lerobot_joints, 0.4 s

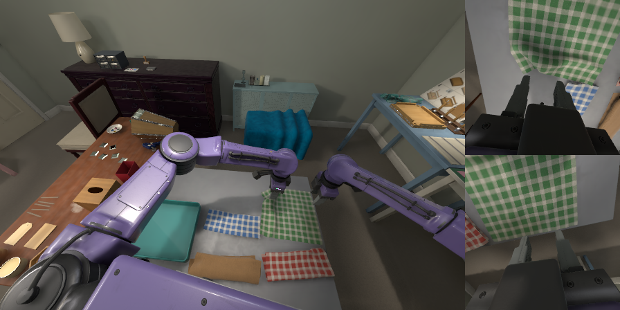R joints 80 56 85 100 -70 -93 -22, 505 -256 116, 0 1 -100, 100 9 0, 42. L joints 91 0 71 73 -58 -85 11, 489 -76 116, 0 0 -100, -100 -9 0, 42. Torso joints 776. Base. Camera 127 18 730, 64 15 -75, 23 -97 0
{"right_j1.pos": 80.2, "right_j2.pos": 55.7, "right_j3.pos": 85.1, "right_j4.pos": 100.1, "right_j5.pos": -69.8, "right_j6.pos": -93.2, "right_j7.pos": -21.6, "right_grip.pos": 45, "left_j1.pos": 90.9, "left_j2.pos": -0.2, "left_j3.pos": 70.6, "left_j4.pos": 72.6, "left_j5.pos": -58.5, "left_j6.pos": -85.4, "left_j7.pos": 11.2, "left_grip.pos": 45, "t1.pos": 775.9, "forward.pos": 0.0, "left.pos": 0.0, "turn_left.pos": 0.0}

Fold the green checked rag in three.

{"right_j1.pos": 79.1, "right_j2.pos": 58.4, "right_j3.pos": 84.1, "right_j4.pos": 103.7, "right_j5.pos": -72.1, "right_j6.pos": -91.2, "right_j7.pos": -21.2, "right_grip.pos": 45, "left_j1.pos": 90.6, "left_j2.pos": 0.4, "left_j3.pos": 69.3, "left_j4.pos": 76.5, "left_j5.pos": -60.6, "left_j6.pos": -83.2, "left_j7.pos": 13.9, "left_grip.pos": 45, "t1.pos": 771.4, "forward.pos": 0.0, "left.pos": 0.0, "turn_left.pos": 0.0}
